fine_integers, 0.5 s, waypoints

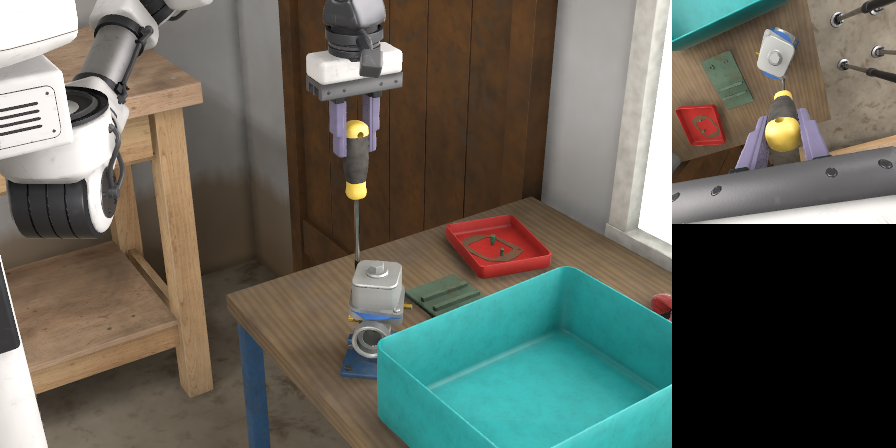R 597 -67 298, -1 1 -100, -100 10 1, 31. Base. Camera 25 -997 758, 44 76 -47, 86 -52 -3
59735,-6709,29813,21072,-23233,-222,3103,0,0,0

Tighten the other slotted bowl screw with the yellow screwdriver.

58896,-6924,29792,29885,-9672,-256,0,-23,13,1
